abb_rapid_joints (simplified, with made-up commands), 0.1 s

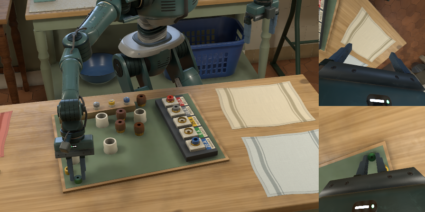R joints 70 61 -73 33 -95 68 -1, 500 -681 851, 21 -13 -97, -47 -88 1, 22. L joints 108 23 -91 87 -74 97 -116, 475 75 1072, 0 0 -100, 0 100 0, 110. Torso joints 372. Base. Camera 1544 -1116 1849, -67 48 -56, 59 81 -2
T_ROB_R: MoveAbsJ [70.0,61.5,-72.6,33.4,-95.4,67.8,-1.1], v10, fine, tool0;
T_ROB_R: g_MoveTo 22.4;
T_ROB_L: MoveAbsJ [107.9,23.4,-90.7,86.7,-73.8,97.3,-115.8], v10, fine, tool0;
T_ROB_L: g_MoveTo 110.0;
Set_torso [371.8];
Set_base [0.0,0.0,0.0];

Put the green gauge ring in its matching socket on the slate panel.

T_ROB_R: MoveAbsJ [71.1,62.8,-72.8,35.9,-96.1,69.0,0.3], v100, fine, tool0;
T_ROB_R: g_MoveTo 13.4;
T_ROB_L: MoveAbsJ [108.0,23.5,-90.7,86.8,-73.8,97.3,-115.8], v10, fine, tool0;
Set_base [-0.2,0.0,0.0];
